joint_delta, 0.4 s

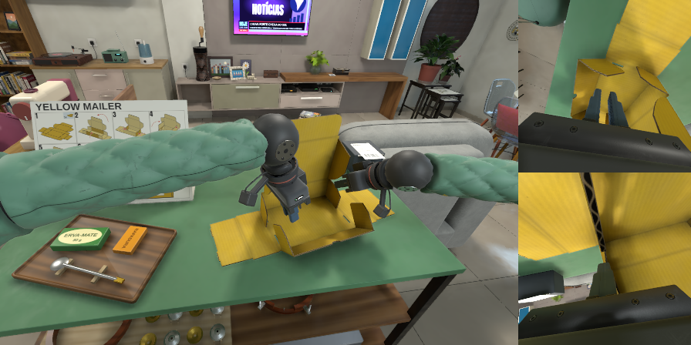R joints 110 38 -99 114 -114 55 -115, 805 7 79, 64 38 -67, -43 90 9, 0. L joints 128 54 -109 121 114 -73 0, 646 172 113, 14 -26 -95, 90 44 1, 14. Torso joints 447. Camera 248 258 498, 82 -2 -57, -1 -100 3

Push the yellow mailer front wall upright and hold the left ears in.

R498499498498501500498500 L483538505511511494406500
